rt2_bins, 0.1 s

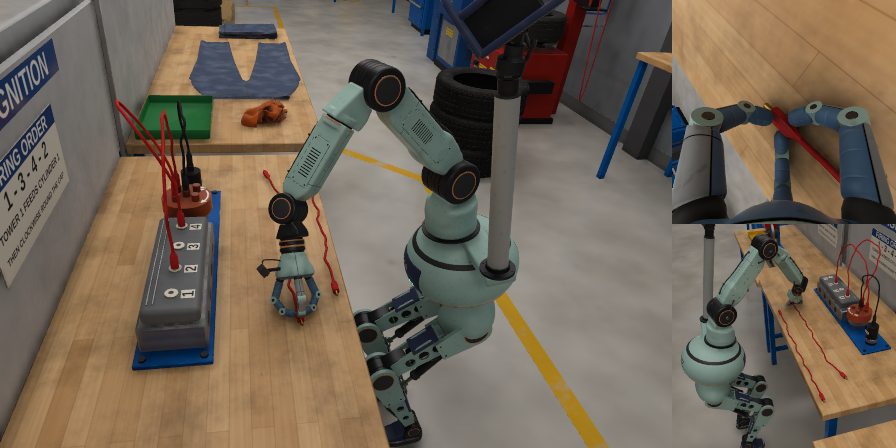R 403 296 7, -5 60 -80, 7 -79 -60, 21, tips 0 -22 132, 15 5 132, -16 6 132. Base. Camera 514 1176 834, -17 -82 -54, -98 16 6

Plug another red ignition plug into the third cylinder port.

0 128 128 128 128 128 128 246 128 128 128 128 128 128 128 128 128 128 128 128
